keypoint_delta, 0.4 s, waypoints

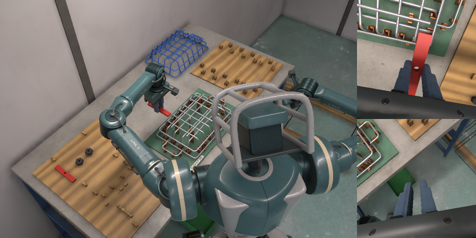R 402 1105 1006, -22 87 45, 90 0 43, 14. L -116 1127 1012, 0 100 0, -61 0 -79, 20. Base. Camera 1290, -2 77 64, 100 3 0

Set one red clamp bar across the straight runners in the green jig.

R500500500 L660505544513499516489499485 B500500500
